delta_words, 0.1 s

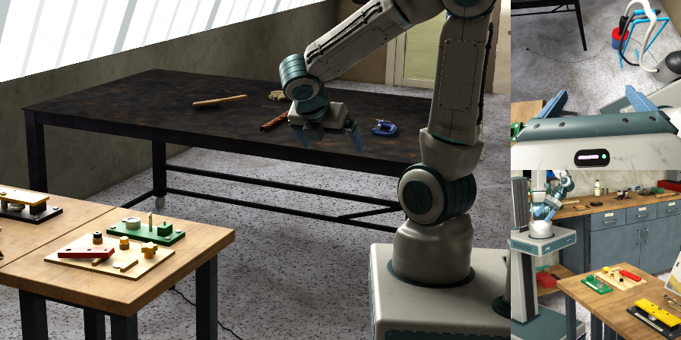R 164 474 1696, 35 73 59, 88 -4 -47, 110. Camera 734, 0 30 95, 100 -1 0

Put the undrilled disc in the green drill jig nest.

R left 6 down 2 near 1 ccw 1
